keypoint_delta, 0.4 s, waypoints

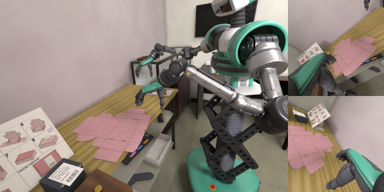R -26 299 1021, -14 99 -4, -97 -15 -21, 88, tips 15 -5 125, 21 98 125, 4 98 125, -12 100 122, -28 98 106. L 1 303 569, -11 99 7, 88 13 -46, 89, tips 15 5 124, 21 -98 125, 4 -99 126, -12 -99 122, -28 -98 106. Base. Camera 563, -4 41 91, 99 10 0

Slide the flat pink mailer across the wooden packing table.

R500499500504501501496500499t500500499i500500500m500500500r500501500l500501500 L500499501504500497496499501t500500500i500500500m500500500r500500500l500499500 B513544468
